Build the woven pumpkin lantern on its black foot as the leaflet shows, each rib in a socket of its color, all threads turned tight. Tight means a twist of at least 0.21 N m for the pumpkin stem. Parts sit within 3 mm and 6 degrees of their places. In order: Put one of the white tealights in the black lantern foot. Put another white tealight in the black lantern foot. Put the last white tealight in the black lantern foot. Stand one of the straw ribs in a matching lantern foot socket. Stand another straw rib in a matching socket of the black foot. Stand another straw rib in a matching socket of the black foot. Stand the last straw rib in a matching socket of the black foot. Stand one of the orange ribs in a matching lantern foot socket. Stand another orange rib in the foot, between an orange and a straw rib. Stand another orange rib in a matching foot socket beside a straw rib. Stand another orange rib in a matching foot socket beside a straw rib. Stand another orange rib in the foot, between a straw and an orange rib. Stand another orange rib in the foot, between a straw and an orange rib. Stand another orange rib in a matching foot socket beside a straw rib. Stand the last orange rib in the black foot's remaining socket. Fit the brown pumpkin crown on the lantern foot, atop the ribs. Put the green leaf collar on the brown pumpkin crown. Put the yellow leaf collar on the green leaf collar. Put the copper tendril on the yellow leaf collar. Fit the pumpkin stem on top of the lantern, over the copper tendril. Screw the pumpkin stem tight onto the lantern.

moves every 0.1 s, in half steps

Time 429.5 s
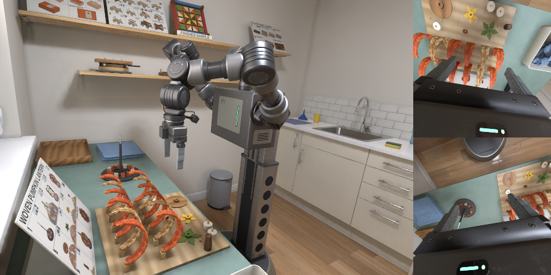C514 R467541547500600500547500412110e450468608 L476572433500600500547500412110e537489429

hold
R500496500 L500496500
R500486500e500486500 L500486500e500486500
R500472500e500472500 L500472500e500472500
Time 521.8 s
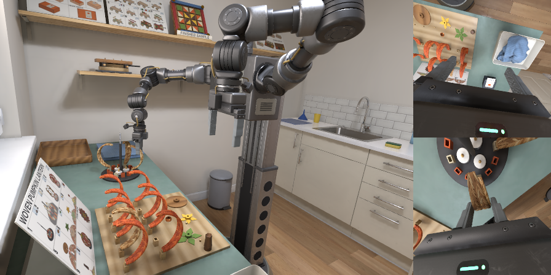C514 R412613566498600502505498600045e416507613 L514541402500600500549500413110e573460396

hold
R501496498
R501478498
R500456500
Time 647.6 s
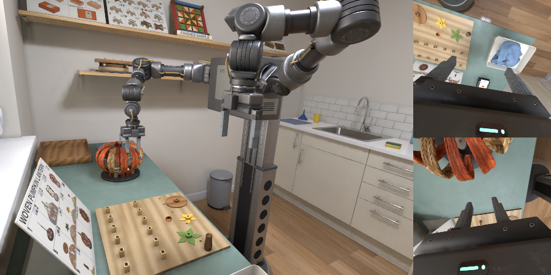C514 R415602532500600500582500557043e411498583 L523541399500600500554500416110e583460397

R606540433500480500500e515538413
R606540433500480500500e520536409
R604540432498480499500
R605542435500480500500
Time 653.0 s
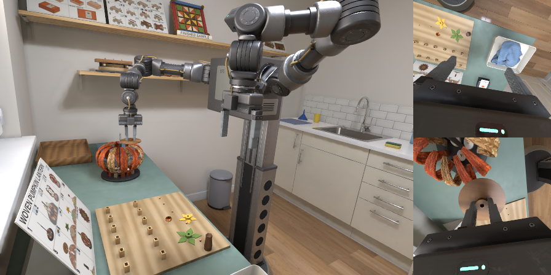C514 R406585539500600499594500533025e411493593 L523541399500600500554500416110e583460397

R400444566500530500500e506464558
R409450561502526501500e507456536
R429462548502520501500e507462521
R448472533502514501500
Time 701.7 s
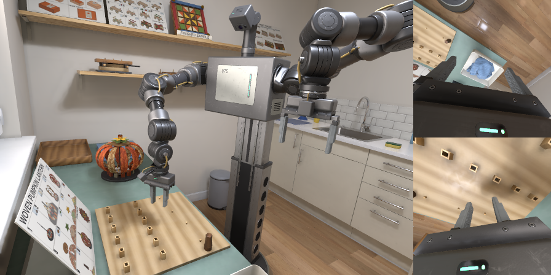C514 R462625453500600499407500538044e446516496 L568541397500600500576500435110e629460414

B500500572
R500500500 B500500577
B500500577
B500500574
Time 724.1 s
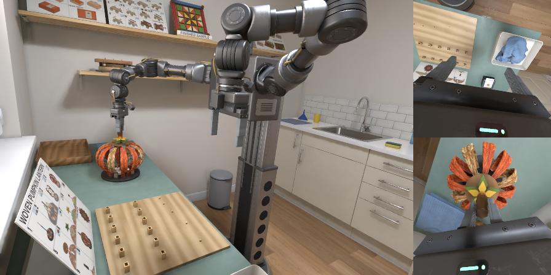C514 R385583567500600500483500401025e415494616 L515541401500600500550500413110e575461396

hold
hold
hold
R503500500498492499500
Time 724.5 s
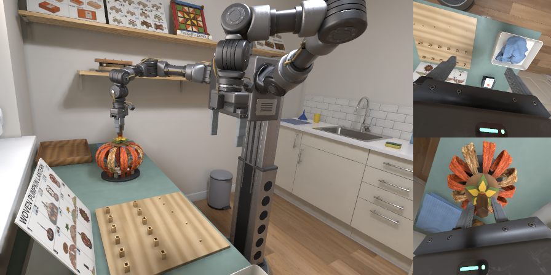C514 R385583568500600500484500401039e415494616 L515541401500600500550500413110e575461396

R503500500500452500500
R500500500500410500500
R498498499500388500500e500480497
R500498500500384500500
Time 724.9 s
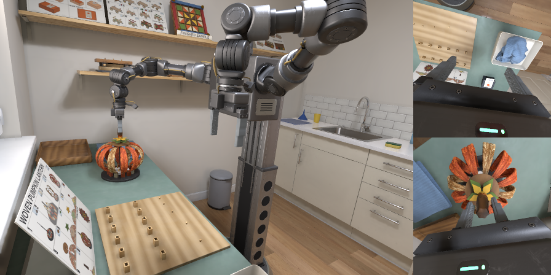C514 R385583568500600500543500410039e415492615 L515541401500600500550500413110e575460396

R500498500499380502500
R502500501500380500500e501480496
R500500500500384500500
R500500500502382501500
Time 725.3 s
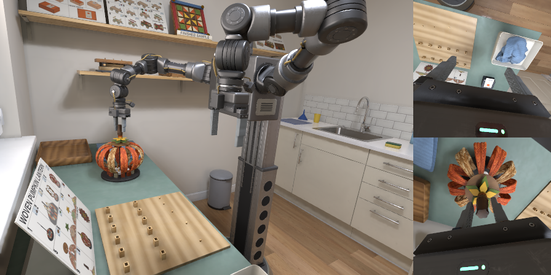C514 R385583568500600499593500463039e416488614 L515541402500600500550500413110e575460396

R500500500500382500500e501480493
R500498500500382500500
R500498500499384502500e500496497
R500500500499382502500
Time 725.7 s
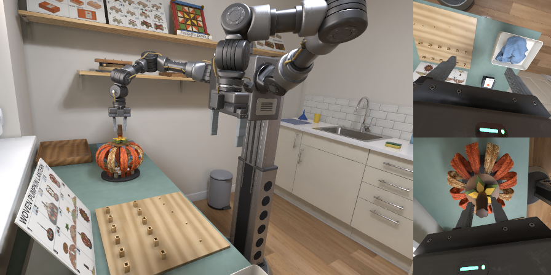C514 R385583567500600499584500554039e416485613 L515541401500600500550500413110e575460396

R500500500500384500500e500502503
R500500500502384501500
R500500500502382501500e500504503
R500500500500382500500
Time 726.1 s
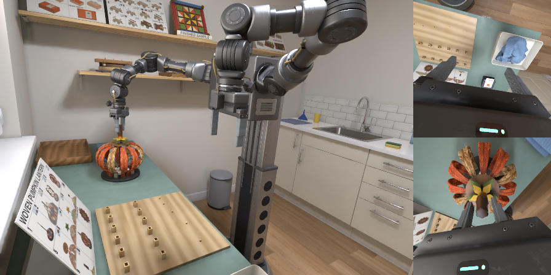C514 R385583567500600500528500596039e416485613 L515541401500600500550500413110e575460396

R502500501500382500500e500502503
R500500500499380502500
R500500500500380500500e500500503
R500500500500382500500
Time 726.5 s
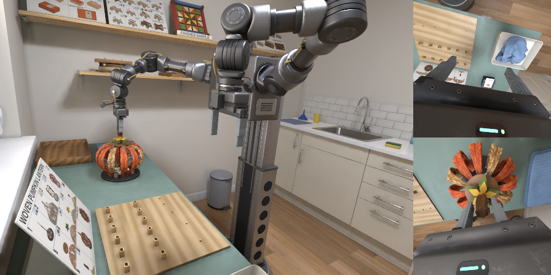C514 R385583568500600499447501585039e416485613 L515541401500600500550500413110e575460396

R500500500500382500500e500500500
R500500500500384500500e500502503
R500498500499382502500
R500500500499382502500e500502503
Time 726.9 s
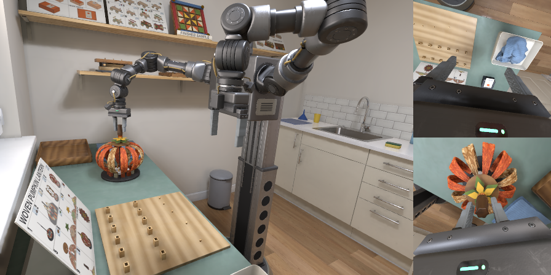C514 R385583568500600499400500507039e416485613 L515541401500600500550500413110e575460396

R500500500502382501500
R500500500502382501500e500500500
R500498500500380500500e500500500
R500500500500388500460
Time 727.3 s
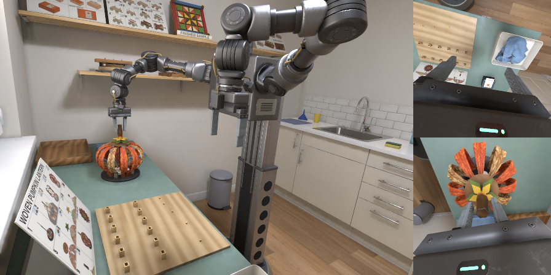C514 R385583567500600499427500431039e416485613 L515541401500600500550500413110e575460396

R500500500500428500500
R500500500500470500500
hold
hold
hold
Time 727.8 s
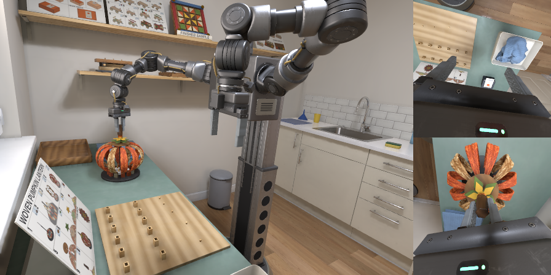C514 R385583567500600499444499417025e416484612 L515541401500600500550500413110e575460396

R502500501500508500500
R502500501500546500500
R500500500500590500500
R500500500500614500500
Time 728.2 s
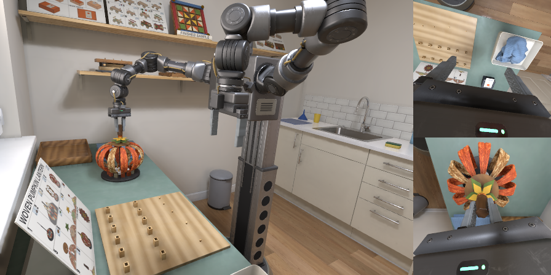C514 R385583567500600500422499438025e416486613 L515541401500600500550500413110e575460396

R500500500500618500500
R502500501498618499500
R502500501498616499500
R502500501498618499500
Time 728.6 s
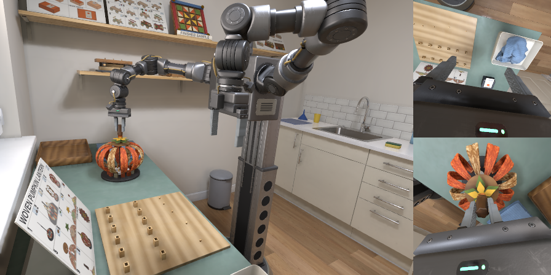C514 R385583567500600499401500516025e415490615 L515541401500600500550500413110e575460396

R502500501501620498500e499512502
R500500500500620497500e498502499
R502500501498618499500e500498500
R500500500498618499500
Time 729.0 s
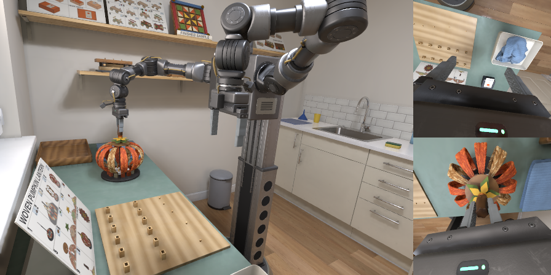C514 R385583567500600500446500584025e415492615 L515541401500600500550500413110e575460396

R502500501498618499500e502502501
R502500501498618499500
R502500501500620500500e500496503
R502500501498616499500e500494503
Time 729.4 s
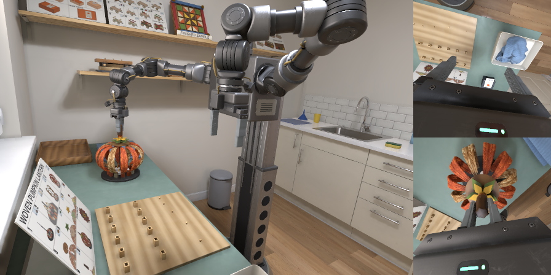C514 R385583567500600500526500597025e415492615 L515541401500600500550500413110e575460396

R500500500498618499500
R500500500498620499500e500498503
R500500500500618500500
R500500500500618500500e500500500
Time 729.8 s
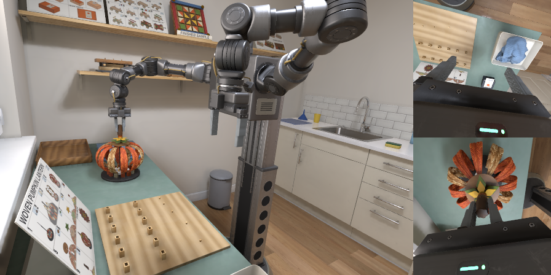C514 R385583567500600499589500545025e415492615 L515541401500600500550500413110e575460396

R502500501500616500500e500498503
R502500501500618500500
R500500500498618499500e500496503
R500500500498620499500
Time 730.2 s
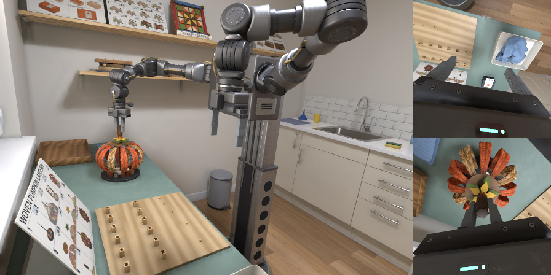C514 R385583567500600499594500465025e415492616 L515541401500600500550500413110e575460396

R500500500500618500500e500500497
R500500500498620499500e500496503
R500500500498618499500
R500500500498618499500
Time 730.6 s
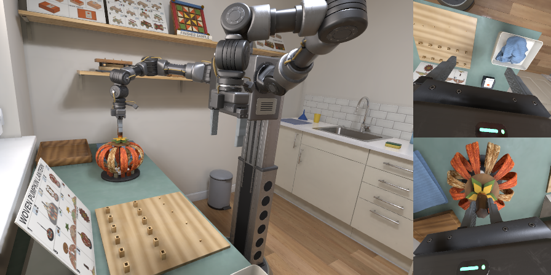C514 R385583567499600500537500407025e415492615 L515541401500600500550500413110e575460396

R502500501498610499500e501514506
R502500501498572499500
hold
hold
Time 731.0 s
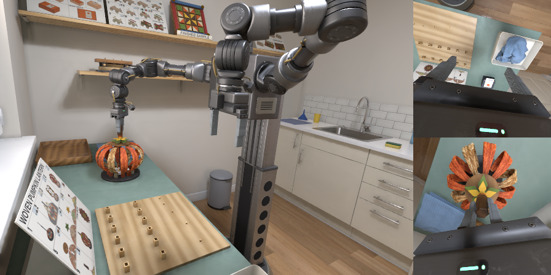C514 R385583567500600500485500401025e415494616 L515541401500600500550500413110e575460396

hold
R500500500500500500514
hold
hold
hold
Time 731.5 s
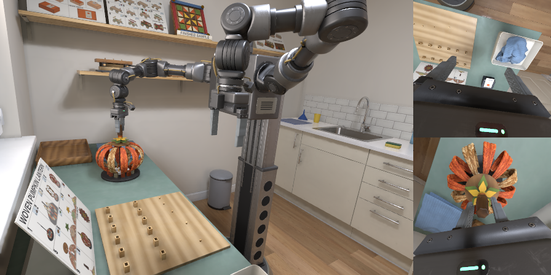C514 R385583568500600500485500401039e415494616 L515541401500600500550500413110e575460396

R500500500500492500500
R500500500500454500500
R500500500500412500500
R500498500500388500500
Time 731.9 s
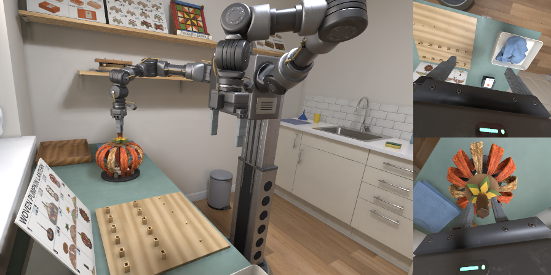C514 R385584567500600500515500401039e415493616 L515541401500600500550500413110e575460396

R502498501500382500500e500478497
R500498500500382500500
R500500500500384500500
R500502500500382500500
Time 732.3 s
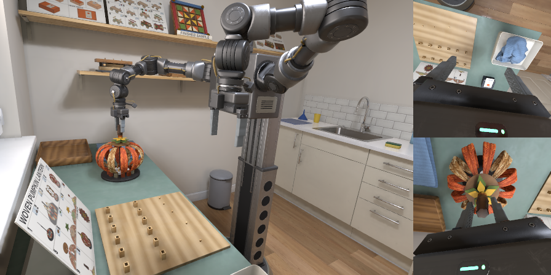C514 R385583568500600499583500445039e415490615 L515541401500600500550500413110e575459396

R500500500500382500500e501480493
R500500500500382500500
R500498500499382502500
R500498500499384502500
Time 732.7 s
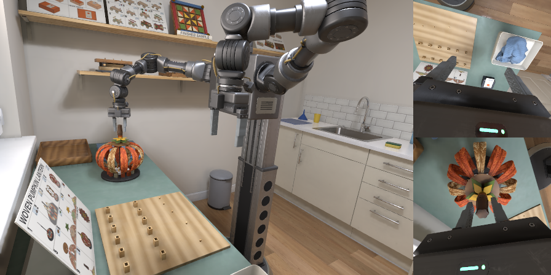C514 R385584567500600499599500514039e415486613 L515541401500600500550500413110e575460396

R502500501502382501500
R502500501502384501500e500500497
R501500498500384500500
R500500500500382500500e500504503
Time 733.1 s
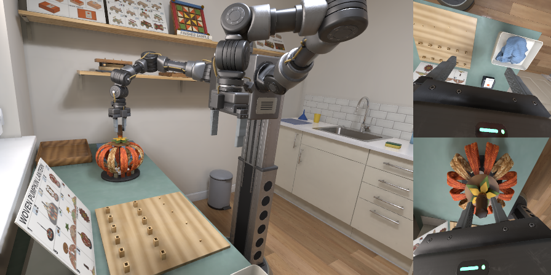C514 R385584568500600500547500588039e415485613 L515541401500600500550500413110e575460396

R498498499500382500500
R502500501500382500500e500500503
R500498500499382502500e500502503
R500500500500384500500
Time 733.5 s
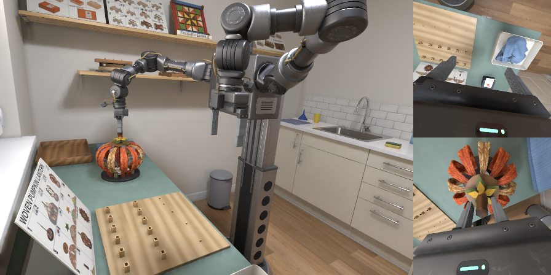C514 R385583567500600500476501597039e415485613 L515541401500600500550500413110e575460396

R500500500500384500500e500502500
R500500500500382500500
R502502501500384500500e501504506
R500500500499384502500
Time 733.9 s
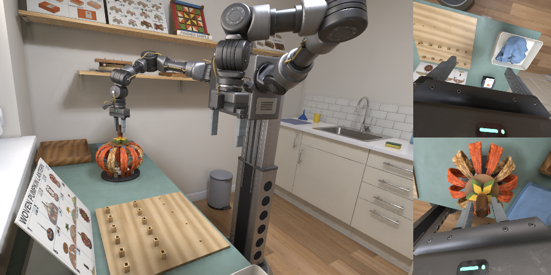C514 R385583567500600500408500539039e415485612 L515541401500600500550500413110e575460396

R500500500499382502500e500502503
R500498500500382500500e500500500
R500500500502384501500
R500500500502382501500
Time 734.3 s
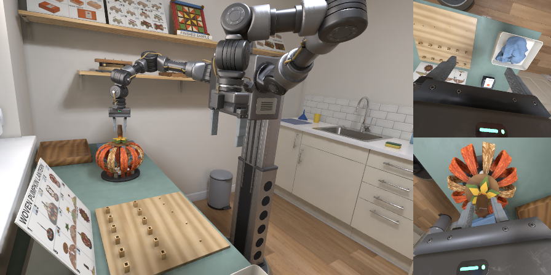C514 R385584568500600500409500458039e415485613 L515541401500600500550500413110e575460396

R500500500500390500460
R500498500500430500500
R499500502500472500500
hold
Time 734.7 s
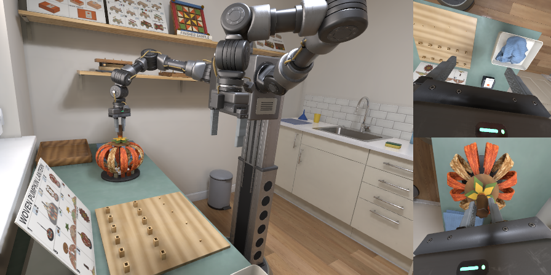C514 R385583567500600500443499418026e416483611 L515541401500600500550500413110e575460396

hold
hold
R499500502500508500500
R499500502500546500500
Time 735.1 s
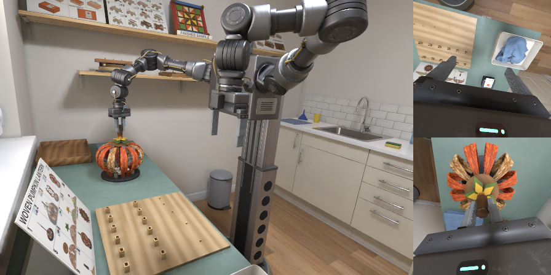C514 R385583567500600500439499421025e416483611 L515541401500600500550500413110e575460396

R499500502500590500500
R499500502500614500500
R499500502500618500500
R500500503498618499500
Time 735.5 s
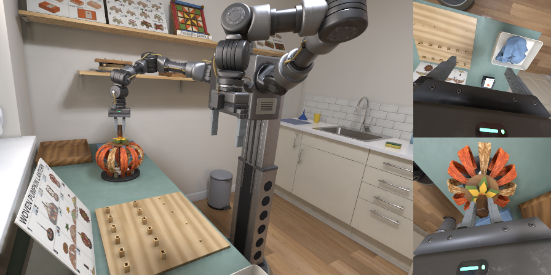C514 R385583567500600500401500486025e415487613 L515541401500600500550500413110e575460396

R500500503498620499500e499516507
R502500501500618500500
R502500501501618498500
R502500501500620497500
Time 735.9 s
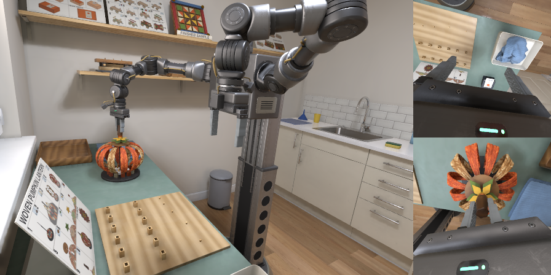C514 R385584567500600500423500564025e415490615 L515541401500600500550500413110e575459396

R502500501498618499500
R502500501498618499500e502504501
R502500501498618499500
R502500501498618499500e500498503
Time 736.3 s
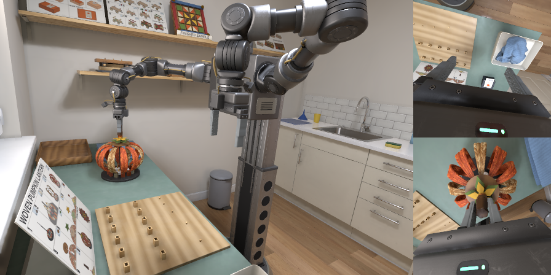C514 R385584567500600500497500600025e415492615 L515541401500600500550500413110e575460396

R502500501498620499500e500494503
R502500501498618499500
R502500501498618499500e500500503
R502500501498618499500
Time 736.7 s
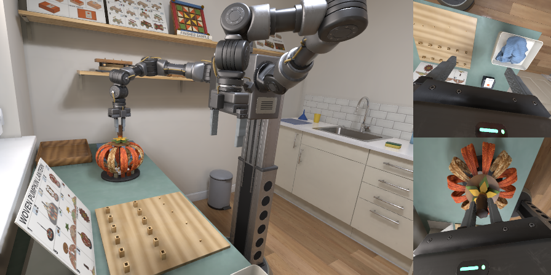C514 R385584567500600500564500576025e415492615 L515541401500600500550500413110e575460396

R502500501500616500500e500500503
R500500500500618500500e500496500
R500500500500618500500
R500500500500618500500e500498497
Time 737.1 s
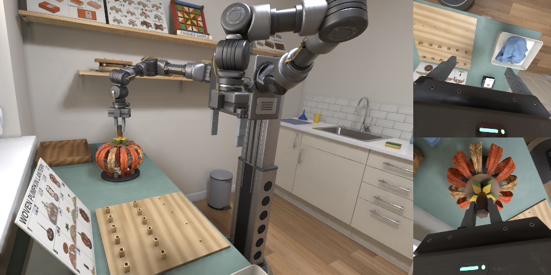C514 R385584567500600500600500493025e415492615 L515541401500600500550500413110e575460396

R500500500500618500500e500496497
R500500500500616500500
R500500500500616500500e500498500
R500500500498618499500
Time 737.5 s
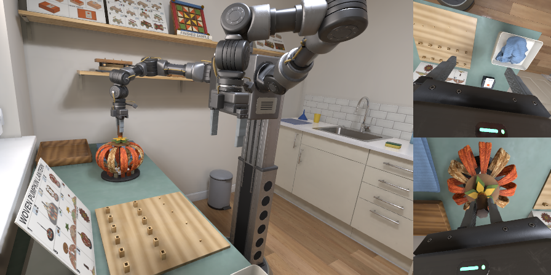C514 R385584567500600500562500422025e415492615 L515541401500600500550500413110e575460396

R500500500500620500500
R500500500500618500500e500514503
R499500502498612499500
R499500502500572500500
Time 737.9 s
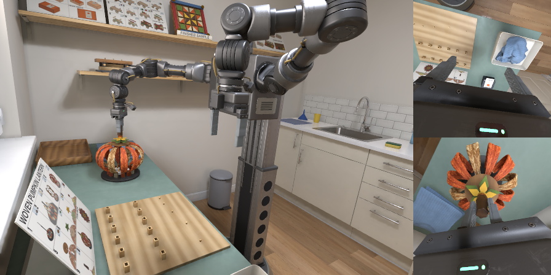C514 R385584567500600500488500401025e415494615 L515541401500600500550500413110e575460396

R499500502499530502500
hold
hold
R499500502500500500513
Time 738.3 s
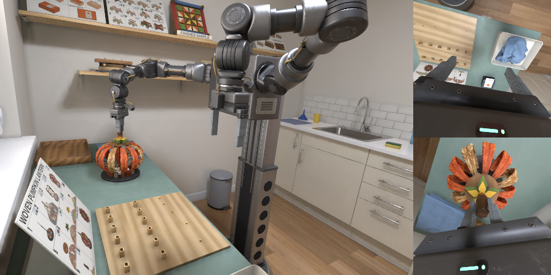C514 R385584567500600500483500401025e415495616 L515541401500600500550500413110e575460396

hold
hold
hold
R501498498500492500500
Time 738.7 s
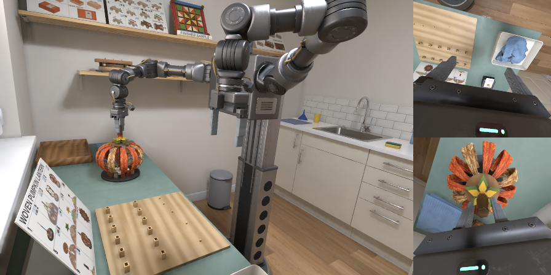C514 R385584568500600500483500401038e415495616 L515541401500600500550500413110e575460396

R501498498500454500500
R501500498500412500500e498484499
R500500500500388500500
R500500500500382500500
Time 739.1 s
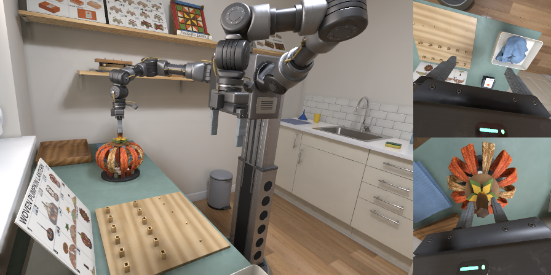C514 R385584567500600500543500410038e415493615 L515541401500600500550500413110e575459396

R502500501500384500500e500482500
R502500501500384500500
R500500500500382500500
R500500500500382500500e501480493
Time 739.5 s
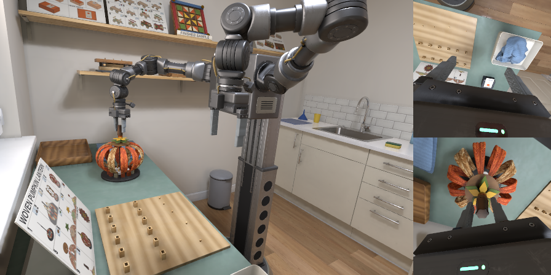C514 R385584568500600499595500470038e415490614 L515541401500600500550500413110e575459396

R500500500499384502500
R500498500499382502500
R500498500500382500500
R500500500502382501500
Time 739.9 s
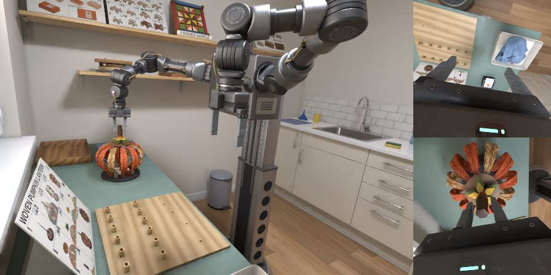C514 R385584567500600499586500551038e415486613 L515541401500600500550500413110e575460396

R500500500502384501500e500496497
R500500500500392500461e501504506
R502500501500428500500
hold
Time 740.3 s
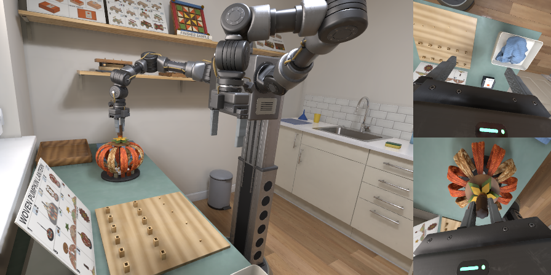C514 R385584567500600499540500592026e415486613 L515541401500600500550500413110e575460396

hold
R502498501500508500500
R502498501500546500500
R502498501500588500500
